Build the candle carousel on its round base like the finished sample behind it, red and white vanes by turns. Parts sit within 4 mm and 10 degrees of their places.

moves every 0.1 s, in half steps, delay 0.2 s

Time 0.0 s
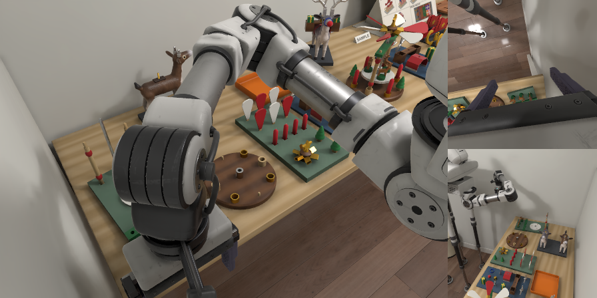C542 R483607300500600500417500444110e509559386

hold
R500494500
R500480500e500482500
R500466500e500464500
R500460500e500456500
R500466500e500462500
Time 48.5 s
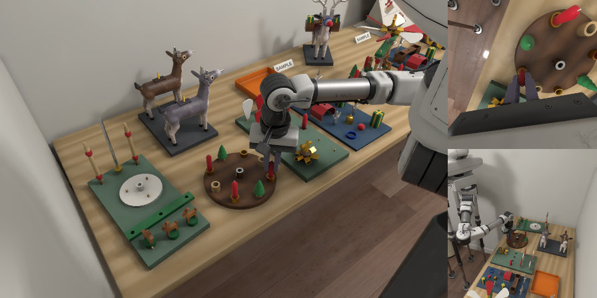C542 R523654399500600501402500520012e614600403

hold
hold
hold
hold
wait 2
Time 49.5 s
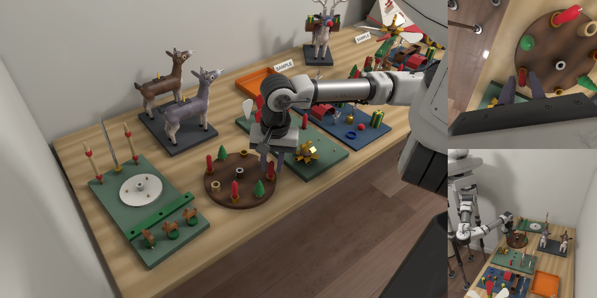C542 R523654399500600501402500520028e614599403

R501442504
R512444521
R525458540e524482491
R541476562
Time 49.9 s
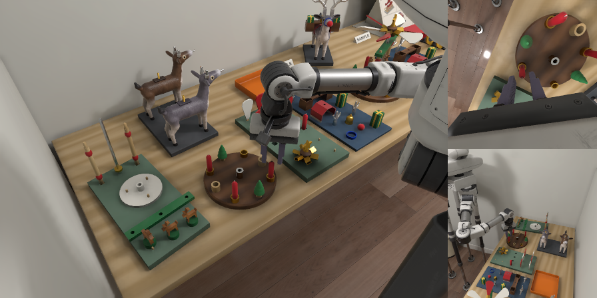C542 R523644400500600501402499520028e614593404

R548490577
R554498587
R555506588
R555510588
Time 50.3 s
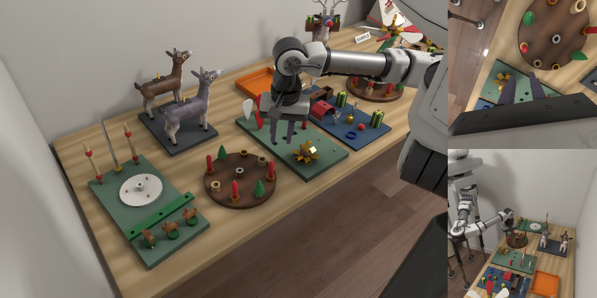C542 R532639414500600501402500520028e622591399

R554514587500500500500e518504485
R554516585e513508487
R552518585
R548518579
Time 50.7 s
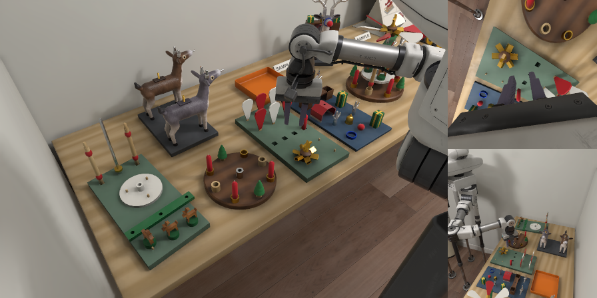C542 R544642433499600500402500520028e627591396

R543516567
R531512548
R518508529
R506504513
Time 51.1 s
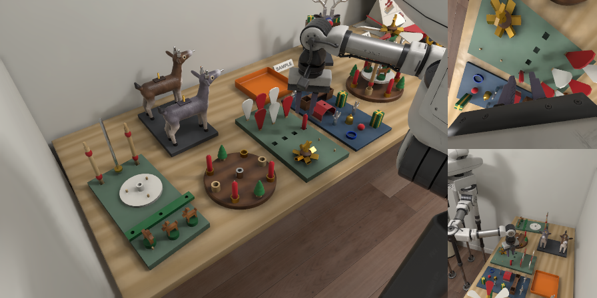C542 R554645450500600500402500520028e627590396

hold
R500500500
hold
hold
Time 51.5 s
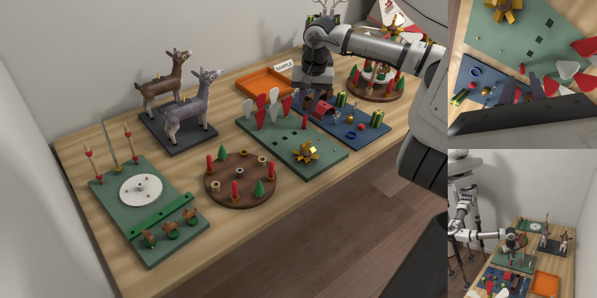C542 R555646452500600500402500520028e627590396

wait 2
R500510500
R499524502498500499500
R499540502
R498548499
R500542500
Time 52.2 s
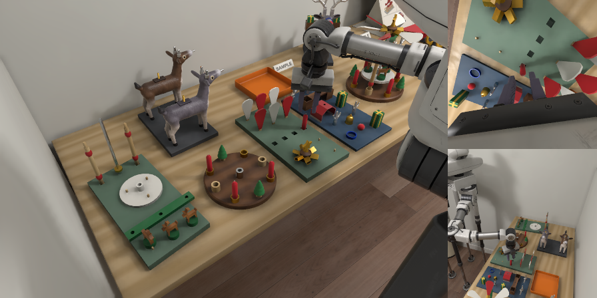C542 R555649452500600500402500520028e626592396

R500528500
R500514500
hold
hold
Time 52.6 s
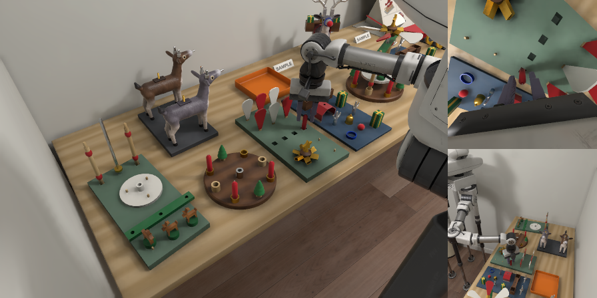C542 R555657452500600500402500520028e626595396

R500500500500500500472
hold
hold
hold
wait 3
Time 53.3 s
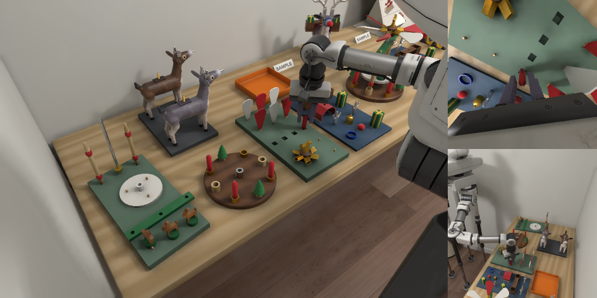C542 R555658452500600500402500520013e626595396

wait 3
R500488500
R499476497e502494501
R493462496e501490503
R482456490
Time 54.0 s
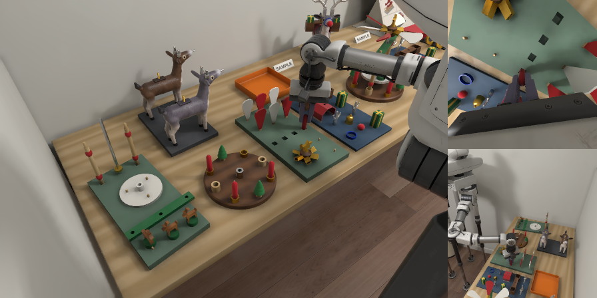C542 R555656452500600500402500520012e626595396

R458458476
R433468461
R418480454
R415490451e457508528
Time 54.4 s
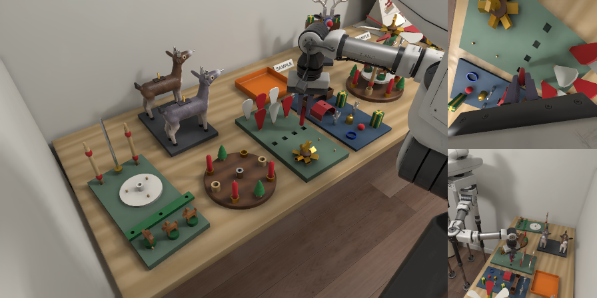C542 R548647448500600500402500520012e623591399

R411498450
R411502450
R412506448
R414508449
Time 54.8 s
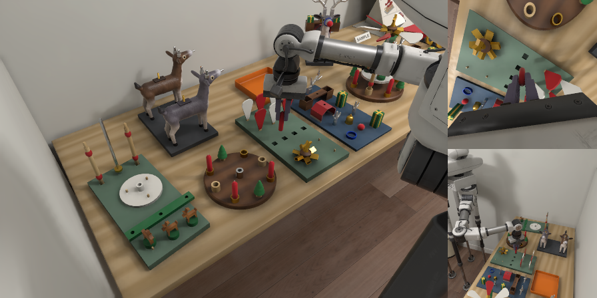C542 R530645437500600500402500520012e612592405

R421510453
R431510460e445514520
R451506471e458512513
R470504482e472506508
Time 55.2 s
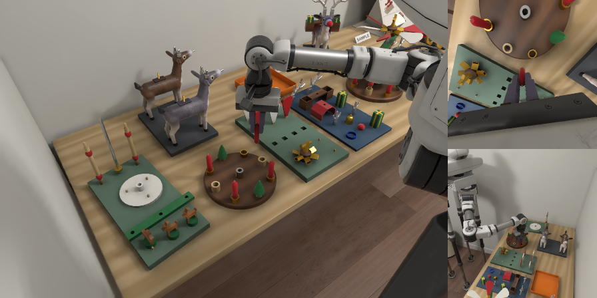C542 R512647427500600500402500520012e600594411

R486502491
R496500499
hold
hold
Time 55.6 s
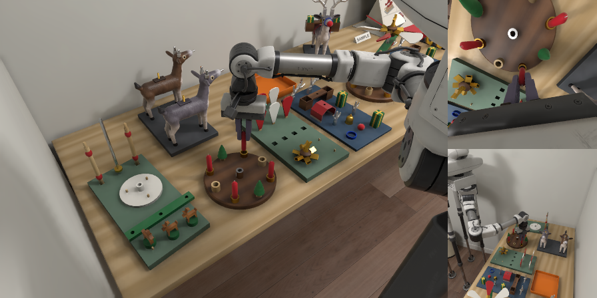C542 R506648423500600500402500520012e596595412

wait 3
R502504501503500499500
R502508501
R500510500
R500510500501500498500
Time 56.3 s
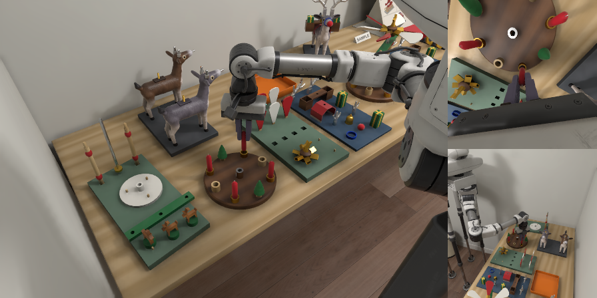C542 R507649423501600501402500520012e596595412

R500512500
R500512500
R500514500
R502514501
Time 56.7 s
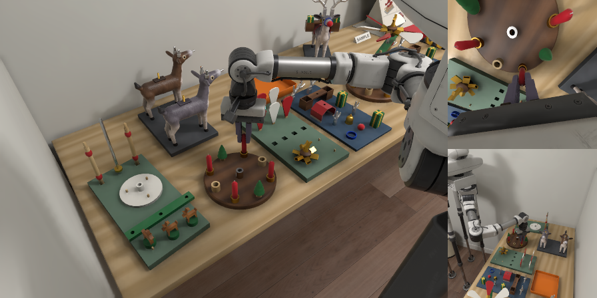C542 R507651423501600501402501520012e596596412

R502514501
R500512500
R500508500
hold
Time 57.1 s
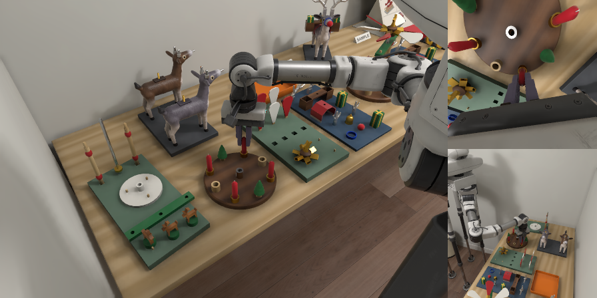C542 R507654423501600501402501520012e596597411

hold
R502502501500500500516
hold
hold
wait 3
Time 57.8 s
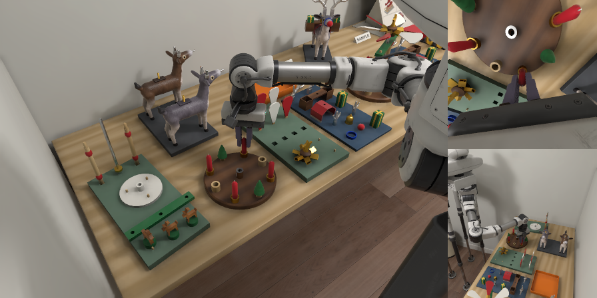C542 R507654423501600501402501520028e596597411

hold
hold
R498486499
R498470499
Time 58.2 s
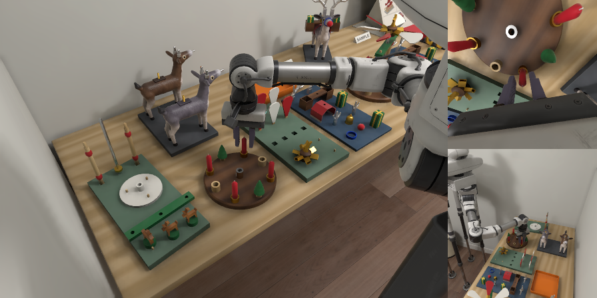C542 R507654423501600501402501520028e596597411

R498452499
R492438499500500500494e493474508
R466432495e463476515
R438436490e438470522
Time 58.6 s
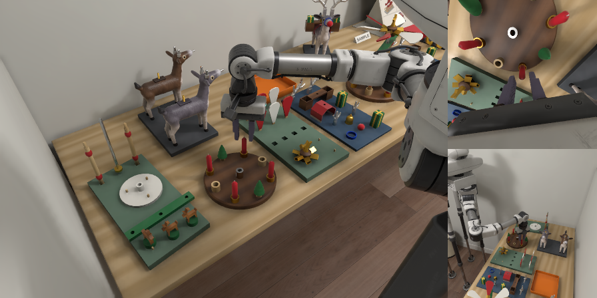C542 R506645423501600501402501520028e595592413

R418442488e419460524
R407446488e411440521
R401450487499500502500e405438515
R399454486
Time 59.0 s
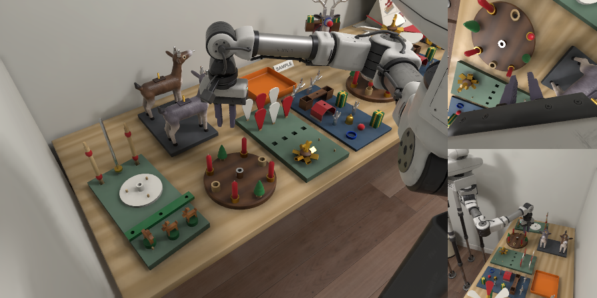C542 R490632421502600501402501520022e579583417

R397460485
R397462485
R397464485
R397464485
